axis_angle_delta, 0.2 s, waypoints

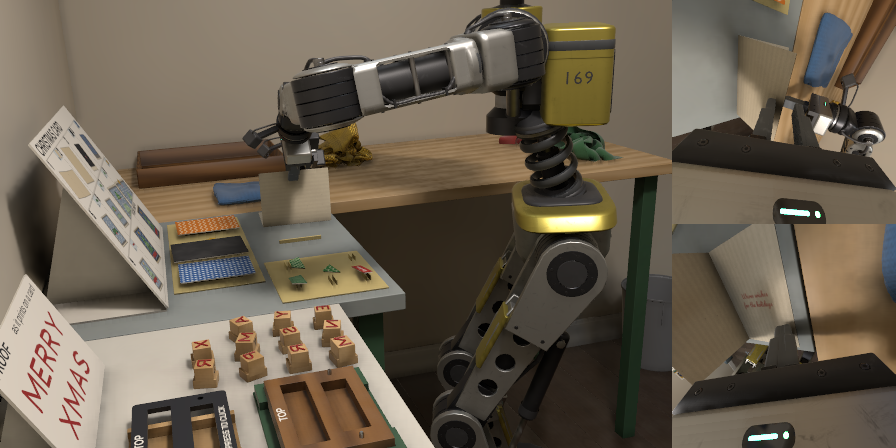R 450 -110 12, -20 48 -86, 32 -79 -52, 0. L 458 -11 111, 26 -63 -73, 28 -68 68, 24. Base. Camera 100 1323 419, 19 -94 -30, -98 -19 -5

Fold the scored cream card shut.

right position: 0.0 0.0 -0.2; rotation: -0.56 0.83 0.05 0.1
left position: 2.7 -3.3 -1.4; rotation: -0.05 -0.93 0.37 0.1
base: 0.0 0.0 0.0
